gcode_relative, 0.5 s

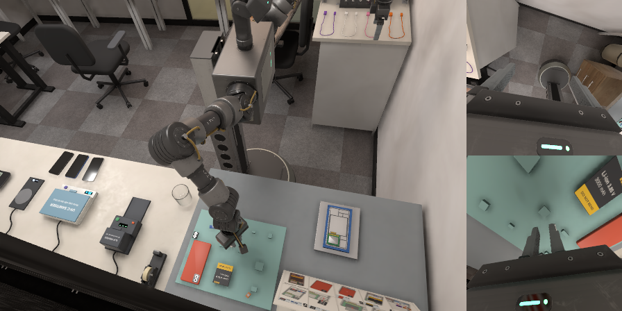R 135 -666 55, 1 0 -100, -53 -85 -1, 20. L 559 304 302, 0 0 -100, 0 -100 0, 110. Base. Camera 364 -984 1128, -26 52 -81, 96 25 -14

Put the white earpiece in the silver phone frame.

T1 G91 G1 X-17.8 Y-3.7 Z-17.4 A-0.2 B0.2 C2.7 S20.1
